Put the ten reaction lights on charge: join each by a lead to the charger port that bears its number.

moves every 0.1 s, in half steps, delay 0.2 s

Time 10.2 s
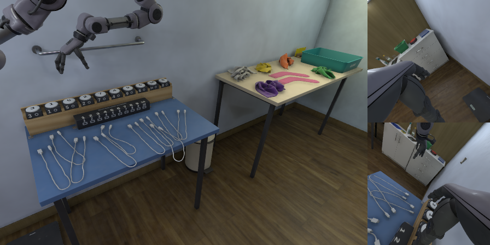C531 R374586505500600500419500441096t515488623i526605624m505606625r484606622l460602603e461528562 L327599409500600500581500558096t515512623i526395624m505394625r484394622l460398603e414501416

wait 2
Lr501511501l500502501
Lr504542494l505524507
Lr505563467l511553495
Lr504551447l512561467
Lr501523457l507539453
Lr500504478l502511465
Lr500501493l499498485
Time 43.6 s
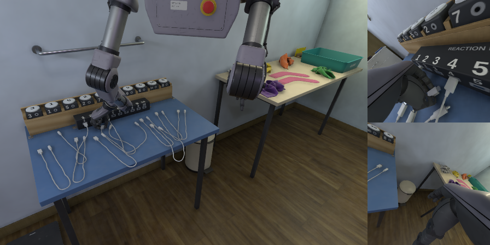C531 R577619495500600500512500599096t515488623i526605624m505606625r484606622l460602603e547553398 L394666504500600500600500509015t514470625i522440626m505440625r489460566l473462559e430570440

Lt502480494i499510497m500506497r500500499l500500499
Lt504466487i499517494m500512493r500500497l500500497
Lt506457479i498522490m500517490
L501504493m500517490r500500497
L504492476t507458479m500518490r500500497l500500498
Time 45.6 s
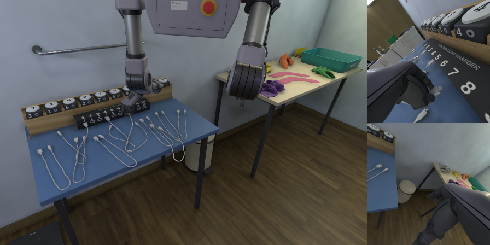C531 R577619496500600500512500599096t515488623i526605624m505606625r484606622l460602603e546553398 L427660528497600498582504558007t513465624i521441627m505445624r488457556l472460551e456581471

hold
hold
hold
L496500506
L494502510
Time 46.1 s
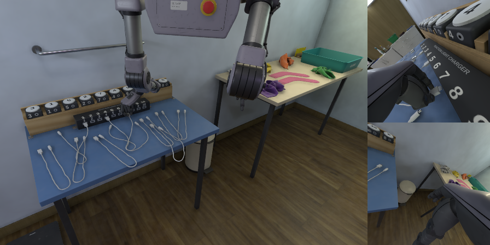C531 R577619495500600500512500599096t515488623i526605624m505606625r484606622l460602603e547553398 L425660530497600498581504558007t513465624i521441627m505445624r488457556l472460551e455581472

L493500512
L494500510
L494500510t511462481m500512494
L493500512
L491498518
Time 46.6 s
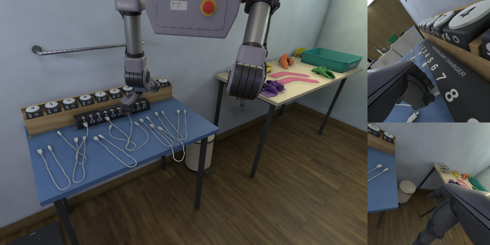C531 R577619495500600500512500599096t515488623i526605624m505606625r484606622l460602603e547553398 L424661532497600497581504558007t512465624i521441627m505445624r488457556l472460551e454581474

L490496520
L489494523
L488494526
L489494528
L490492529t513464481i498528486m500513492
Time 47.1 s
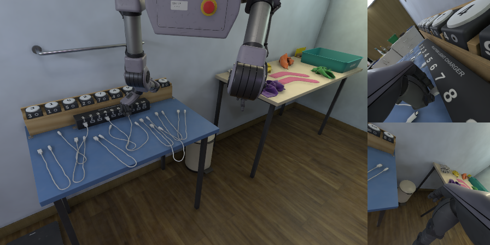C531 R577619495500600500512500599096t515488623i526605624m505606625r484606622l460602603e547553398 L424661532497600496581505558006t512464624i521441627m505445625r488457556l472460551e454581476

L488490530
L487488533t509464481i498524489m500515491
L488488535
L487488537
Lt510469483i498527488m500518489
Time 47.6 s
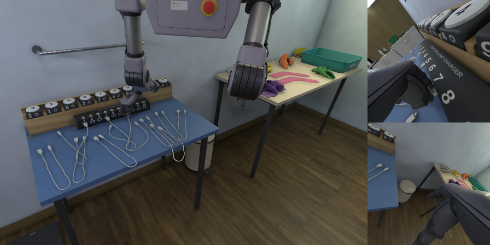C531 R578619494500600500512500599096t515488623i526605624m505606625r484606622l460602603e547553398 L423662533498600495581505558005t510463623i522440627m505444625r488457556l472460551e453580477

hold
hold
hold
L494490525
L496492515
L498496505
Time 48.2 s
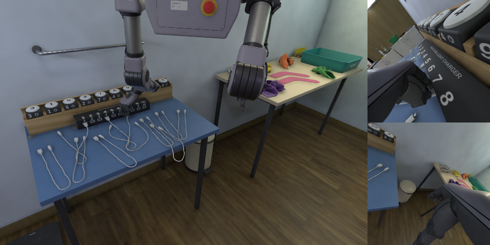C531 R577619494500600500512500599096t515488623i526605624m505606625r484606622l460602603e547553398 L423662533498600495581505559000t510455621i522440627m505444626r488457556l472460551e453580478

L503500496t509472485i498523490
L507498492t508481491i498518492m500511492r500501502l500501502
L510494489t505501500i500503498m500499498r500501505l500501504
L510490484t504513502i501491500m500489501r500502509l501503506
L509488482t504515502i501489500m500486502r500502508l500502507
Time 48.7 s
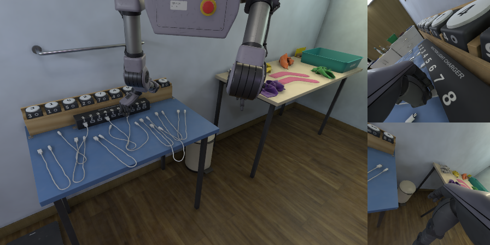C531 R577619496500600500512500599096t515488623i526605624m505606625r484606622l460602603e546553398 L424661532497600498581504558000t510458622i521445625m505447624r488458557l472460552e454581473

L509490482t503515502i501490500r500501505
L510492484t502506501i500496500m500496501r500500502
L507496488t501501500
L505500493i500501500m500501500
hold
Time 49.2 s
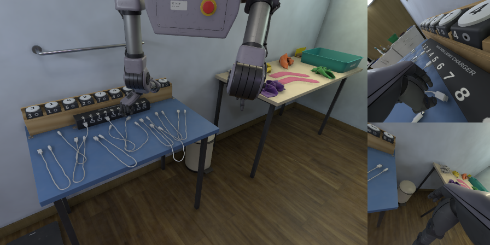C531 R577619495500600500512500599096t515488623i526605624m505606625r484606622l460602603e547553398 L426659527497600498581504558025t515474625i522433625m505433625r489460566l473463559e456581468

hold
hold
L497504504502512499500t499504500i500496500m500496500
L495508504505526497500
L495510504507532497500m500496500
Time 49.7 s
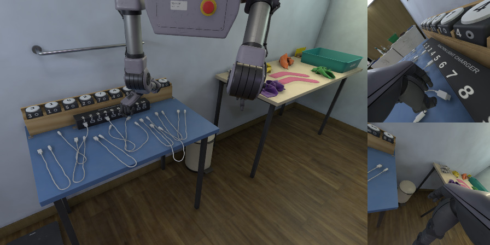C531 R577619496500600500512500599096t515488623i526605624m505606625r484606622l460602603e547553398 L426659527497600498583503556025t515473624i522433625m505434625r489460566l473463560e456580467

L495512504507532497500
L494512505507532497500
L495514504507530497500
L495522503504520498500
L495528504502510499500t500497500i500501500m500502500
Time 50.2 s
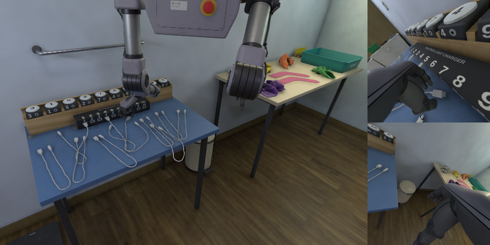C531 R577619495500600500512500599096t515488623i526605624m505606625r484606622l460602603e547553398 L425662528501600504595498530032t515477624i523430625m505430625r489460566l473463560e455580460

L496520506t500494500i500504500m500505500
L499512503
Lt500495500i500504500m500504500
Lt500496500i500504500m500504501
Lt500496500i500504500m500504501
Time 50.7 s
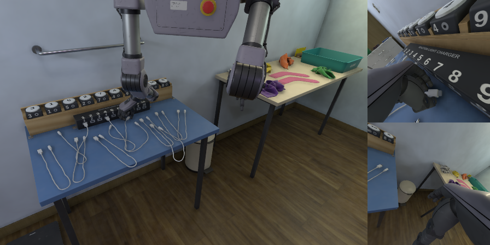C531 R577619495500600500512500599096t515488623i526605624m505606625r484606622l460602603e547553398 L424666529501600505597498526022t515471624i522433625m505435625r489460566l473463560e454580461

Lt500496500i500505500m500504501
Lt500496500i500504500m500504500
Lt501500500i500504500m500504500
Lt500499500i500501500m500499500
Lt502485495i499507498m500505498r500500499l500500499
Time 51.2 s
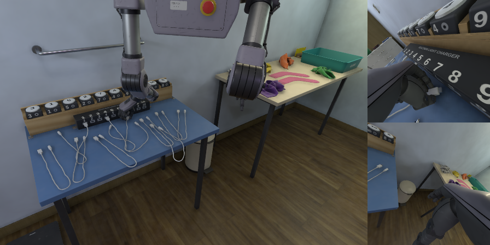C531 R577619495500600500512500599096t515488623i526605624m505606625r484606622l460602603e547553398 L424666529501600505597498526014t515468625i522439625m505439625r489460566l473463560e454580461

Lt503470488i499513495m500511495r500500497l500500497
Lt505462480i498519492m500517491
Lt505465482r500500497
Lt505465482m500517492r500500497l500500498
Li498520492l500500498
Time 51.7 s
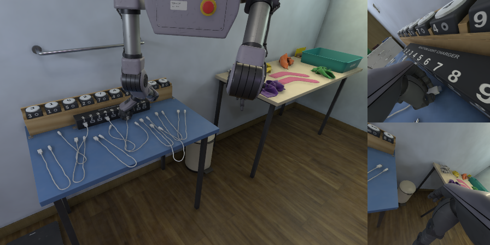C531 R577619495500600500512500599096t515488623i526605624m505606625r484606622l460602603e547553398 L424666529501600505597498526009t515463623i522439625m505441624r489460563l473463557e454580461

Lr500500497l500500498
Lt506464482i498521492r500499497l500500498
hold
L505504496499498498500t506464481m500517491r500499498l500499498
L506502490499492498500
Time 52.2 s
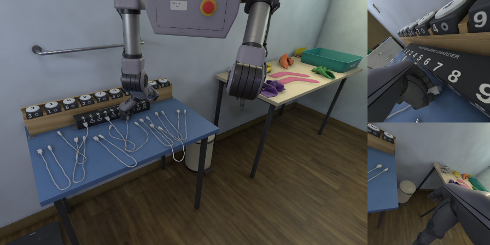C531 R577619495500600500512500599096t515488623i526605624m505606625r484606622l460602603e547553398 L424666529501600505597498526008t514463624i522439626m505441624r488459558l473463554e454580461

L512498483499486498500i498522491m500518491r500499498l500499498
L516498477499482498500
L514498478500480500500
L509500482500484500500r500499499l500499499
L507504488500490500500t505465482r500499500
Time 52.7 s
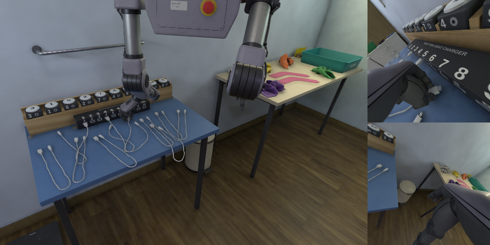C531 R577619495500600500512500599096t515488623i526605624m505606625r484606622l460602603e547553398 L427666525501600505592497539008t514463624i522439626m505441625r488458556l473461551e456580460

L504504494500494500500t504474488i499516494m500512494r500501502l500500502
Lt502493497i500504498m500501499r500503506l500501504
Lt501508500i500496499m500494500r500501507l501503506
Lt500509501i501495500m500493501r500500507l500502506
Lt500510501i500495500m500493501r500501505l500500505
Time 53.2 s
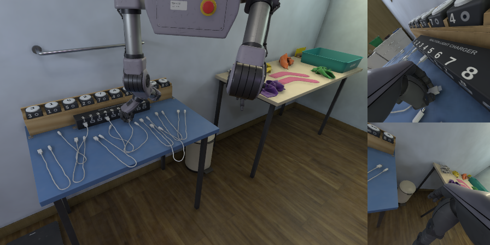C531 R577619495500600500512500599096t515488623i526605624m505606625r484606622l460602603e547553398 L428666524500600505591497542012t515465624i522437625m505439624r489459561l473462555e457580460

L500500500t500505501i500495500m500494501
Lt500501500
Li500499500
Li500501500
L500500500500502500500i500502500m500498501
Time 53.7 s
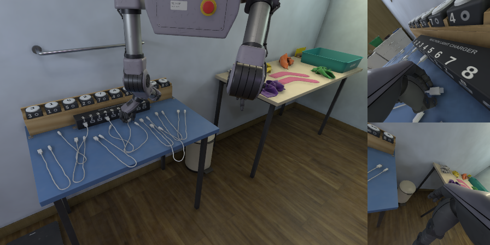C531 R577619495500600500512500599096t515488623i526605624m505606625r484606622l460602603e547553398 L428666524501600505591497542026t515473624i522432625m505433625r489460566l473462560e457580460

L498500501497512499500
L496500500494522501500
L494500501495528503500m500499501
L495502503495526503500m500501500
L498502501496516500500m500502500
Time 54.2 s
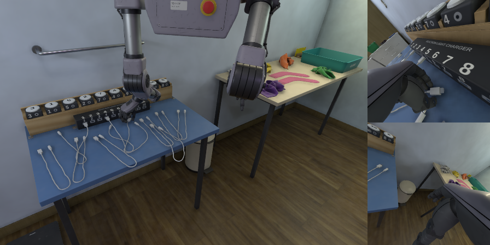C531 R577619495500600500512500599096t515488623i526605624m505606625r484606622l460602603e547553398 L427666524500600502596499529025t515473624i522434625m505431626r489460566l473462560e456580459

L498502501
Lm500501500
hold
L500502500501502502500t500499500
L501500502501510502500
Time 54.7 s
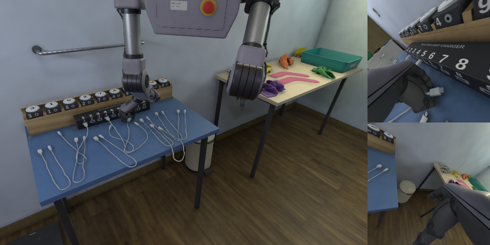C531 R577619495500600500512500599096t515488623i526605624m505606625r484606622l460602603e547553398 L426666524500600500597500522025t515473624i522434625m505433625r489460566l473462560e456579458

L501500502500518500500
L499498503500522500500
L499498503500524500500
L499500503502524499500
L500500504502524499500
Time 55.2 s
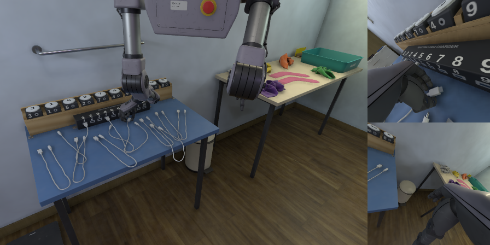C531 R577619495500600500512500599096t515488623i526605624m505606625r484606622l460602603e547553398 L426666525500600500600500507024t515472624i522434625m505434625r489460566l473462560e456579455

L500502504500522500500
L500502504500522500500t500498500m500502500
L499502503t500495500i500504500m500505500
L500504500m500505500
L500504500t500495500m500505500
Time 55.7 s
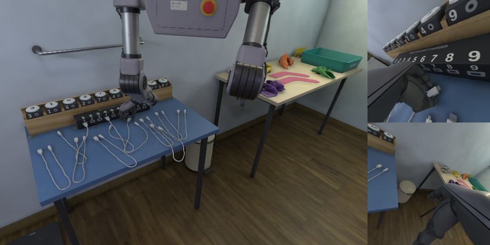C531 R577619495500600500512500599096t515488623i526605624m505606625r484606622l460602603e547553398 L426666526500600500599500488021t515471624i522434625m505435625r489460566l473462560e455578451

L499504498500500500500t501495500i500504500m500505500
Lt501494500m500506500
Lt501498499i500504500m500500499
Li500504500m500499499
Lt501494499i500499500m500503499
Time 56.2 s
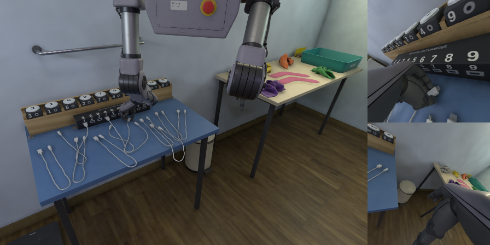C531 R577619495500600500512500599096t515488623i526605624m505606625r484606622l460602603e547553398 L426666526501600500599499488014t514470625i522440625m505441626r489460566l473462560e454578451

Lt502480495i500506498m500510497r500499499l500500498
L501502497t504466487i499513495m500516493r500500497
L504496494501492502500t506458479i498519492m500520489l500500497
L505486491499484503500t505460480r500500497
L507482492498476501500i498520491r500500497l500500498
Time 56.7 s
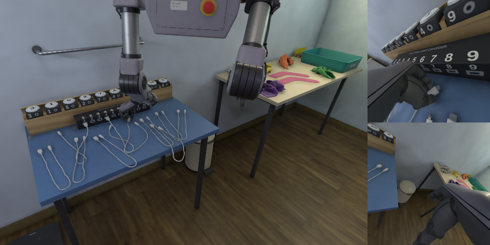C531 R577619495500600500512500599096t515488623i526605624m505606625r484606622l460602603e547553398 L427666525500600500599500490011t514466625i522440625m505441626r489460563l473462558e455578451

L505484496500470500500m500521488l500500498
L504486498499466503500r500500497l500500498
L505486502499464503500
L503488507499464503500r500499497l500499498
L501492511498466501500
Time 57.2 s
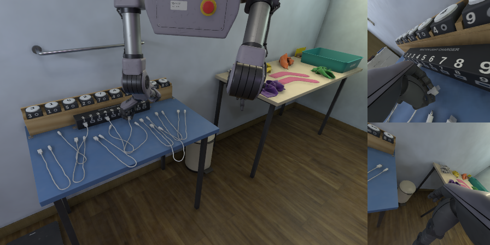C531 R577619495500600500512500599096t515488623i526605624m505606625r484606622l460602603e547553398 L428662524499600500599501517010t514466625i522441625m505441626r489460559l473462555e458579455

L497496512498466501500
L498496514499466503500t507461480r500499499l500499498
L496498515499466503500
L494498514498468501500
L488498517498474501500r500499499l500499499
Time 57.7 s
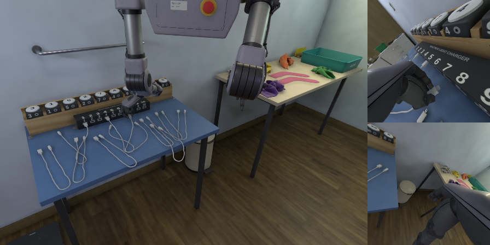C531 R577619495500600500512500599096t515488623i526605624m505606625r484606622l460602603e547553398 L428660527497600499588503547010t514466625i522440625m505441626r488458557l472461552e457580465

L486498518498482501500
L493500512
L498500505500498500500
hold
hold
